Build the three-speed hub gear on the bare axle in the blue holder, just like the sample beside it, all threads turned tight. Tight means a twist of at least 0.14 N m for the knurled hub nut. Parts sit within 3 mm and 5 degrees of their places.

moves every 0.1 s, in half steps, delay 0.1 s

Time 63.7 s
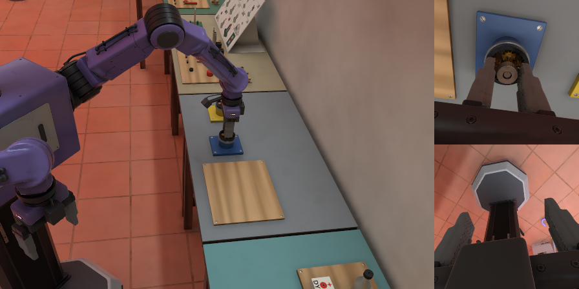C541 R426683377500600500446500416094e359612329 L525727525500600500468500595031e475615488

L500500500500366498500
L500500500500364498500
L498500500500364500500
L498500500500364500500e508522462
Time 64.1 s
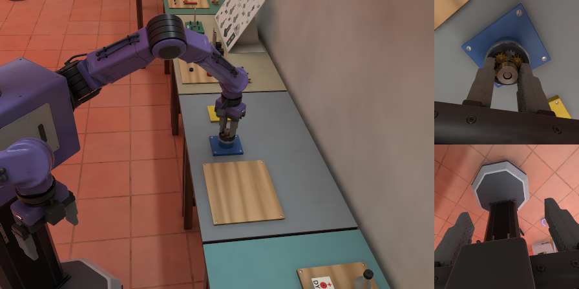C541 R426683377500600500446500416094e359612329 L525727525500600500408500539031e477619481

L500500500500366500500
L500500500502366500500
L500500500500366500500
L500500500500364500500e506518475
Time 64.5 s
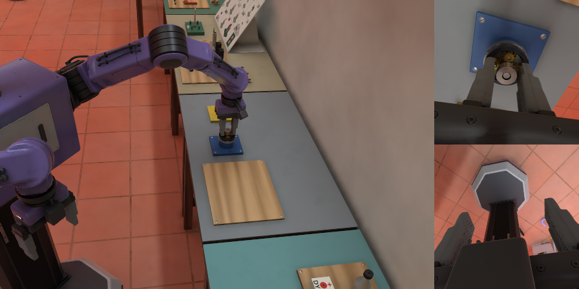C541 R426683377500600500446500416094e359612329 L525727525500600501409500458031e478622476

L500500500500364498500
L500500500502372500500
L500500500500412500500
L500498500500456500500
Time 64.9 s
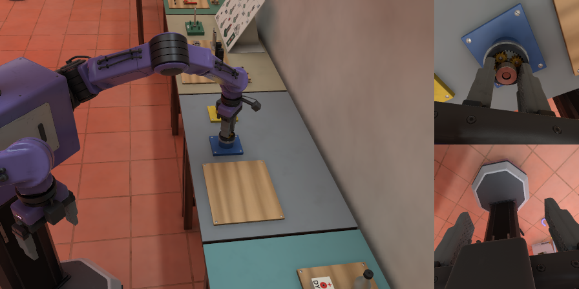C541 R426683377500600500446500416094e359611329 L525727525500600500463500407031e479625472

hold
hold
hold
L500500498500502500487
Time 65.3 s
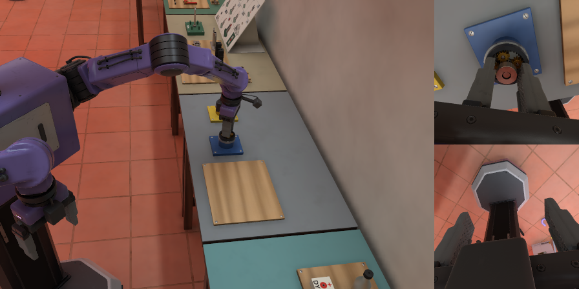C541 R426683377500600500446500416094e359611329 L525727525500600500468500405031e479625472

hold
hold
hold
L500500500500508500500
L500500500500546500492e500500502
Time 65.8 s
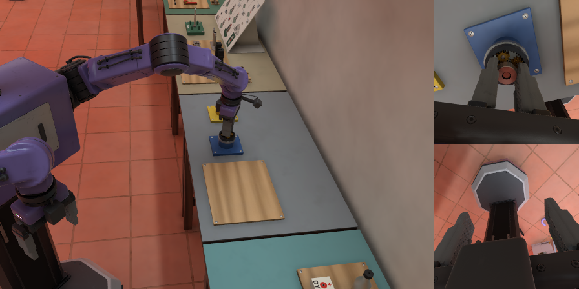C541 R426683377500600500446500416094e359611329 L525727525500600500467500405024e479625472

L500500500500590500500
L500500500500622500500
L500502500500632500500e495484519
L500502500500636500500
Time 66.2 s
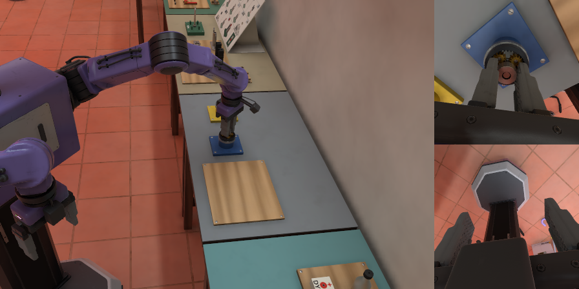C541 R426683377500600500446500416094e359612329 L525727525500600501430500428024e479624474

L500502500500636500500
L500502500500636502500e494482525
L500502500500634502500
L500502500500634502500e494484527
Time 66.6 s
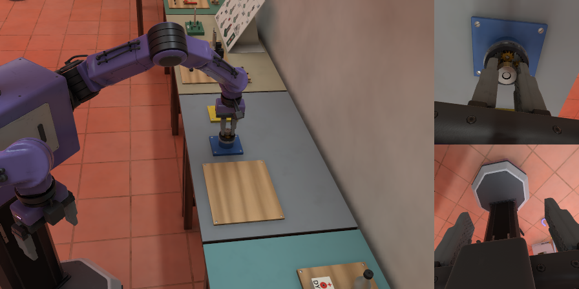C541 R425683377500600500446500416094e359612329 L525727525500600501400500504024e478620478

L500502500498636502500
L500500500498636502500
L500500500498636502500e492484538
L502500500500634500500
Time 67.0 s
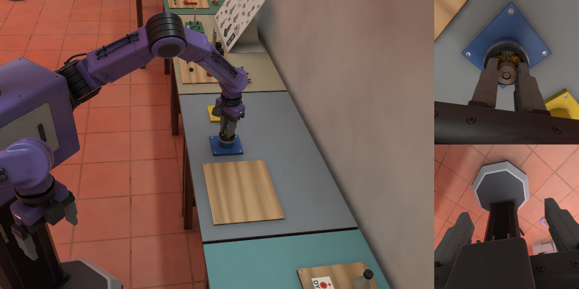C541 R426683377500600500446500416094e359612329 L525727525500600501444500583024e476616486

L502500500500634500500
L502500500500636500500
L502500500500636502500
L502500498500636502500
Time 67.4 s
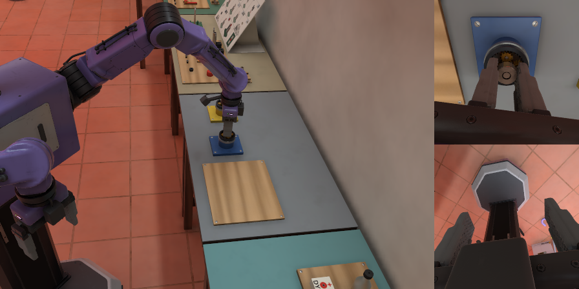C541 R425683377500600500446500416094e359612329 L525727525500600501525499597024e473613494

L502500498500634500500e487492546
L502500498498634500500
L502500498498634500500
L500502498498636500500
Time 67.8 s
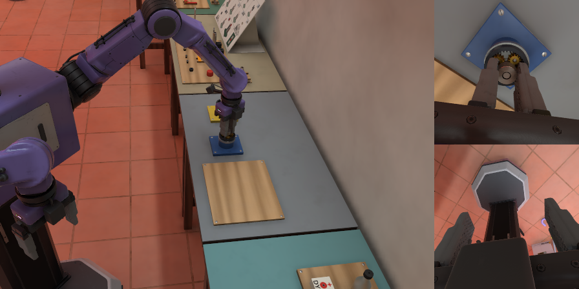C541 R425683377500600500446500416094e359612329 L525727525500600501583500556024e472612500

L500500498498636500500
L500500498498636502500
L500500498498634502500
L500500498498634502500e480512558
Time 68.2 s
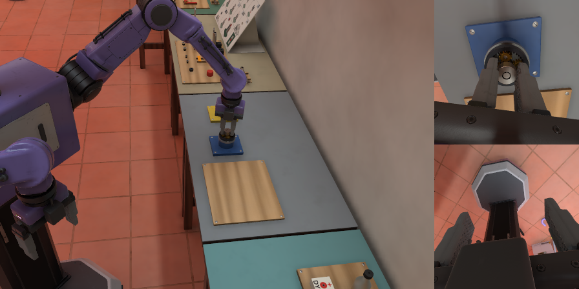C541 R426683377500600500446500416094e359612329 L525727525500600501594500465024e467613513

L500500498498634500500
L500500498498636500500
L500500498498636500500
L500500498498636500500
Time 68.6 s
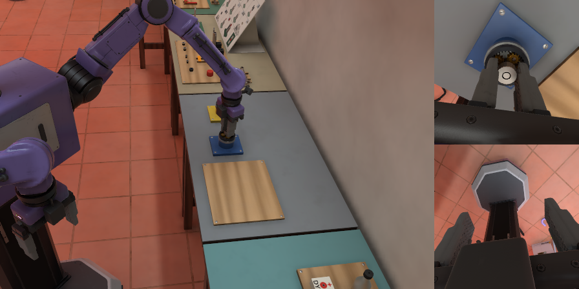C541 R426683377500600500446500416094e359612329 L525727525500600501537501407024e463616524

L500500498500626500500
L500500498500588500500
hold
L500500498500512500500
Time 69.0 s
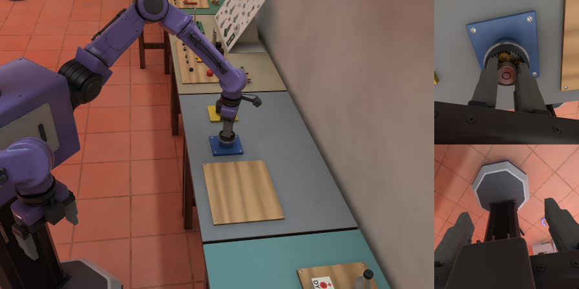C541 R426683377500600500446500416094e359612329 L525727525500600501473501404024e460619531

hold
hold
L500500498500500500510
L500500498500500500507
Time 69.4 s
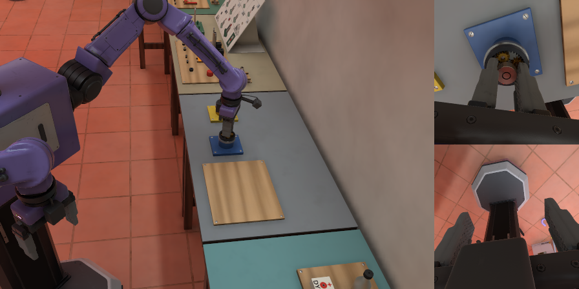C541 R426683377500600500446500416094e359612329 L525727525500600501468501405024e460619531

hold
hold
L498500502500492500500
L498500502500452500500
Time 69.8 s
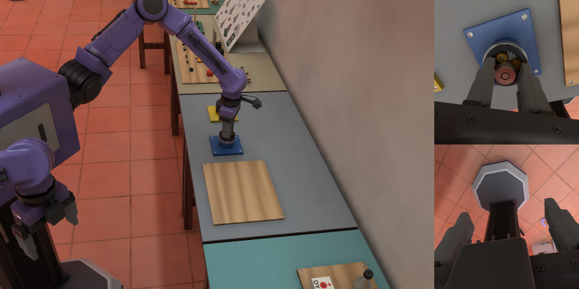C541 R426683377500600500446500416094e359612329 L525727524500600501468501405031e460619531

L498500500500408500500
L500500500500378500500
L500500498500368500500
L500500500500366500500
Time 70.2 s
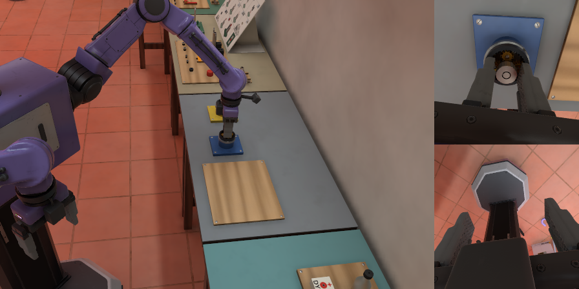C541 R426683377500600500446500416094e359612329 L525727525500600501512501401031e462616526

L500498500500364500500
L500498500500366500500
L500498500500366500500
L500500500502366500500
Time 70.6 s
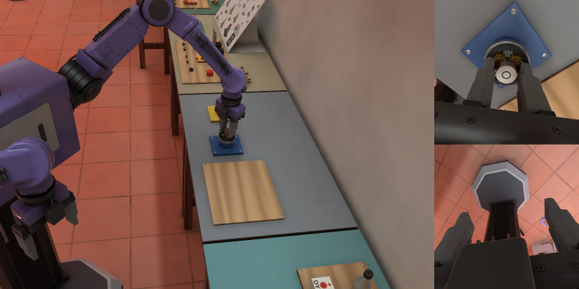C541 R426683377500600500446500416094e359612329 L525727525500600500587501451031e467613513

L500500500502366500500
L500500500500366500500
L500500500500366498500
L500500500500364498500
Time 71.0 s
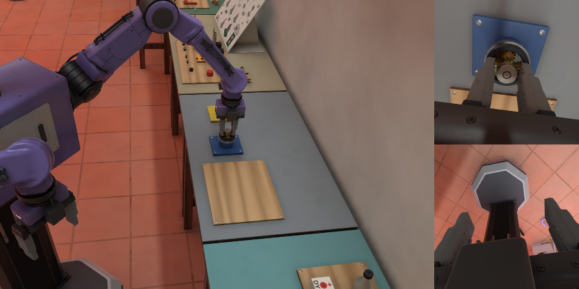C541 R426683377500600500446500416094e359612329 L525727524500600500595500532031e471612503

L500500500500366500500
L500500500500366500500
L500500500500366500500
L500500500500366500500e516514445
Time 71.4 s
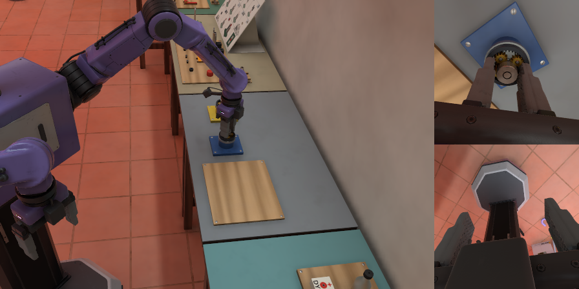C541 R426683377500600500446500416094e359612329 L525727525500600500549500587031e473613496

L500500500500364500500
L500498500500366500500
L500500500500366500500
L500500500500366500500
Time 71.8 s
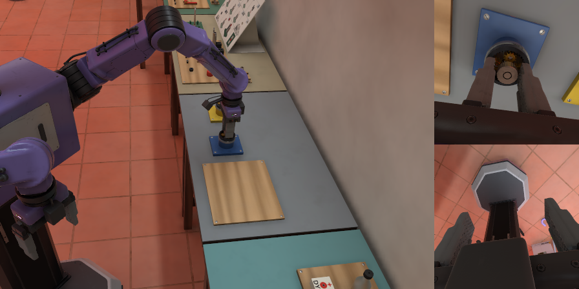C541 R426683377500600500446500416094e359612329 L525727525500600500468499595031e476616487

L500500500500364500500
L500500500502364498500e508520460
L500500500502366498500
L500500500500366498500
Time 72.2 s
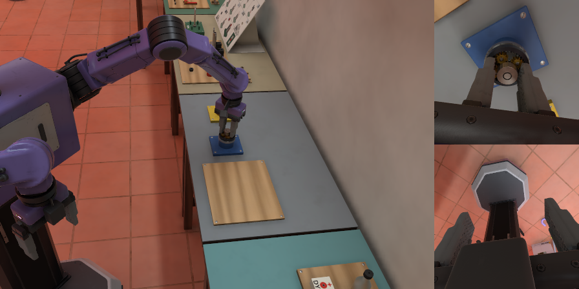C541 R426683377500600500446500416094e359612329 L525727525500600500408499539031e477619481

L498498500500366500500e506520473
L498500500500364500500
L500500500500364500500
L500500500500364498500e505518479
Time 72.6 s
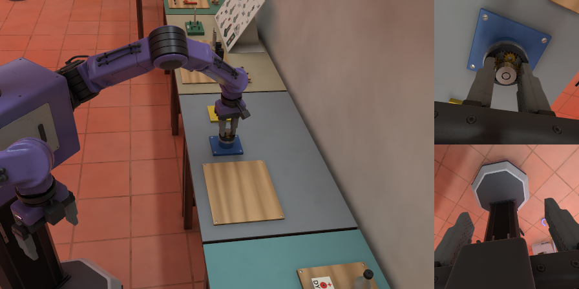C541 R426683377500600500446500416094e359612329 L525727525500600501409500458031e478623475

L500500500500372498500
L500500500500412500500
L500500500500456500500
hold
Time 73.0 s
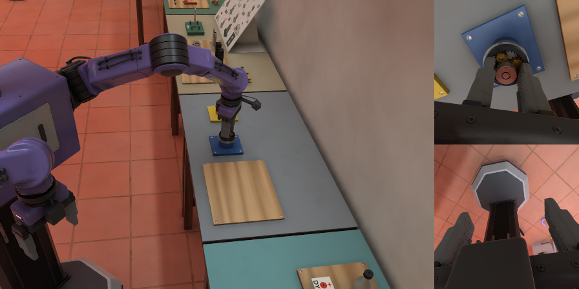C541 R426683377500600500446500416094e359612329 L525727525500600500463500407031e479625472

hold
hold
L500498500500502500487
hold
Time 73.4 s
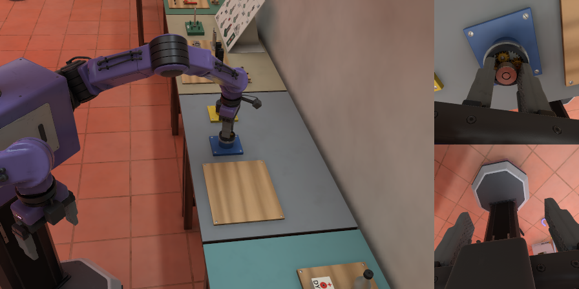C541 R426683377500600500446500416094e359612329 L525727525500600500468500405029e479625472

hold
hold
L500500498500508500500
L500500498500546500492
L500500500500590500500e499492508
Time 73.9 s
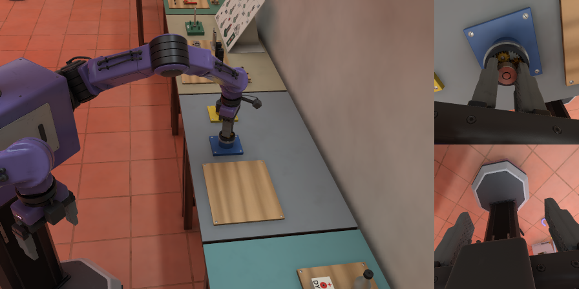C541 R426683377500600500446500416094e359612329 L525727525500600500467500406024e479625472

L500500500500622500500
L500500500500634502500
L500500500500636502500e495484521
L500500500500636500500
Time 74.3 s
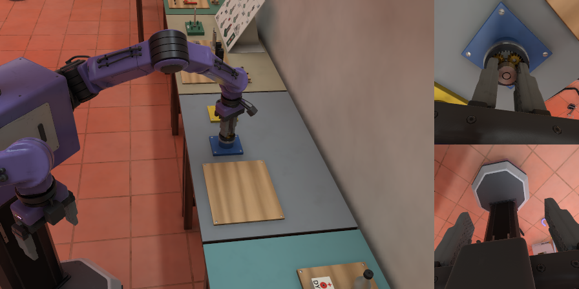C541 R426683377500600500446500416094e359612329 L525727525500600501417500444024e479623475

L500500500498634500500
L500500500498634502500e494482527
L500500500500634502500
L500500500500636502500
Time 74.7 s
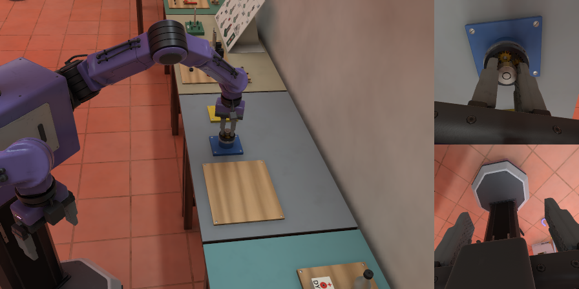C541 R425683377500600500446500416094e359612329 L525728525500600501406500534024e477619481

L500500500500636502500
L500500500498636502500e490484538
L500500500498636502500
L500500500500636502500
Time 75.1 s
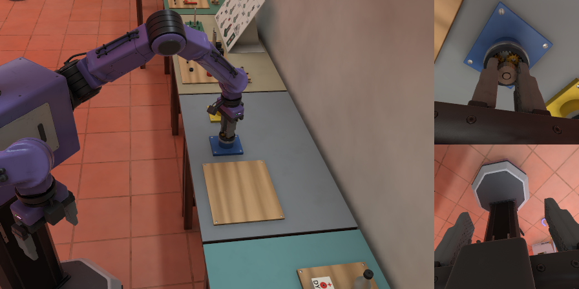C541 R426683377500600500446500416094e359612329 L525728525500600501463499593024e476616487

L500500498500634500500
L502500498500634500500
L500500498498634500500e487488546
L500500498498636500500
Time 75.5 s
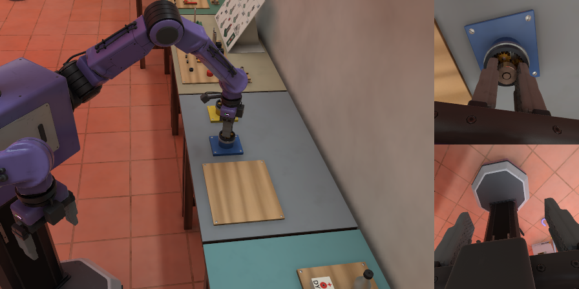C541 R426683377500600500446500416094e359612329 L525728525500600501534499594024e474614494

L500500498500636500500
L500500498500636502500
L500500498498634502500
L500500498498634502500
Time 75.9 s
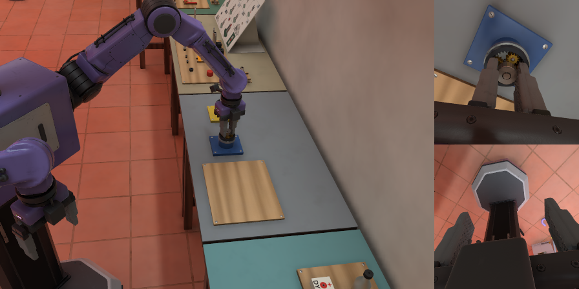C541 R426683377500600500446500416094e359612329 L525728525500600501593500537024e471612503

L500500498498634500500
L500500498498636500500
L500500498498636500500
L500500498498634502500e480514558
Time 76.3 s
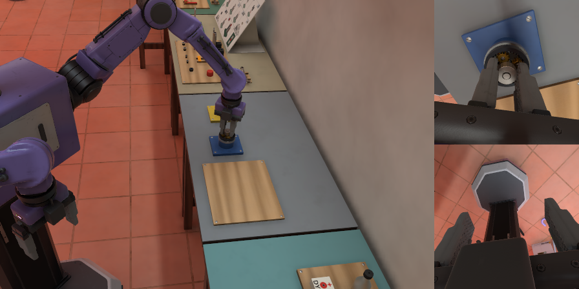C541 R426683377500600500446500416094e359612329 L525728525500600501584500446024e466613516

L500500498498634502500
L500500498498634502500
L500500498500636500500
L500500498500628500500
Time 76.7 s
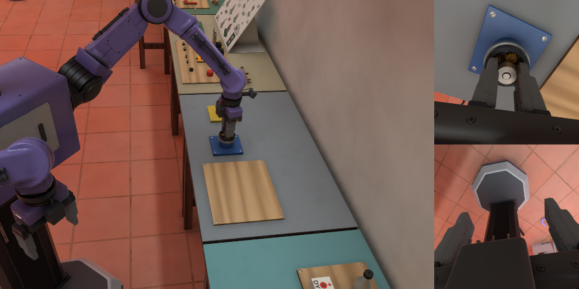C541 R426683377500600500446500416094e359611329 L525728525499600501517501401024e463617526

L500500498500588500500
L500500498498544500500e489516524
hold
hold
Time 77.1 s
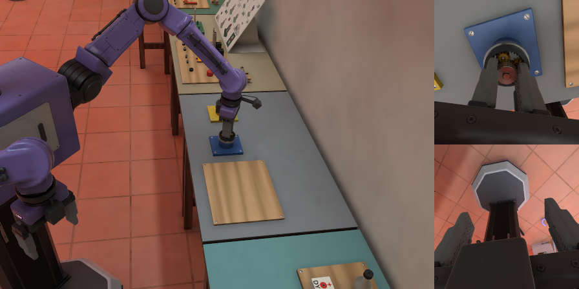C541 R426683377500600500446500416094e359612329 L525728525500600501468501405024e460620532

hold
L500500498500498500510
L500500498500498500507
hold
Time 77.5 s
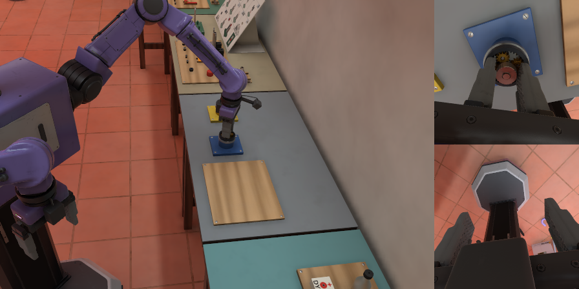C541 R426683377500600500446500416094e359612329 L525728525500600501468501405031e460620531

hold
L500500500500492500500
L498500502500454500500
L500500500500410500500
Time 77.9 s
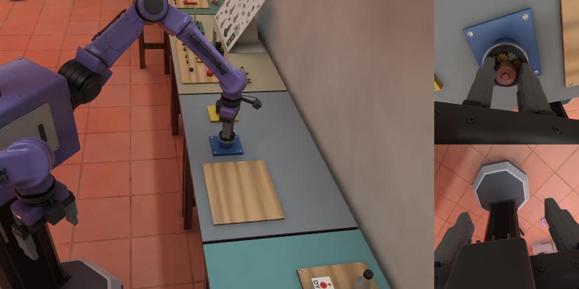C541 R426683377500600500446500416094e359612329 L525728525500600501476501403031e461619530

L500498500500378500500
L500498498500368500500
L500498500500366498500
L500500500500364498500
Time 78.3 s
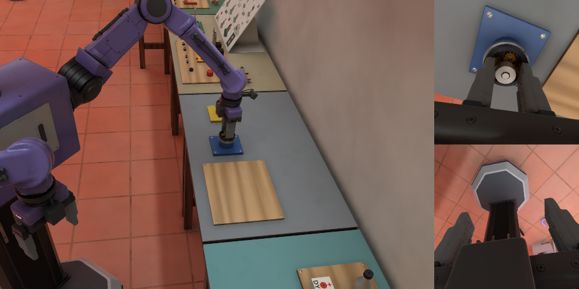C541 R426683377500600500446500416094e359612329 L525728524500600500551500414031e464615521

L500500502500364500500
L498500500500366500500
L500500500500366500500
L500500500500366500500
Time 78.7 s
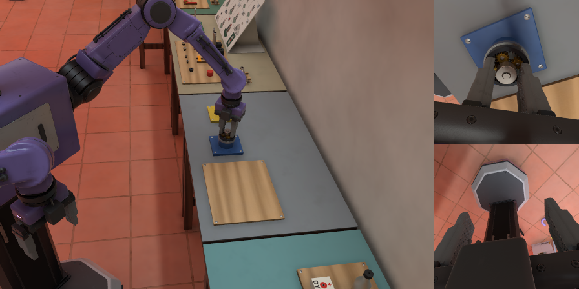C541 R426683377500600500446500416094e359612329 L525728525500600500598500480031e468612511

L500500500500366500500
L500498500500366500500
L500498500500366500500
L500500500500366500500
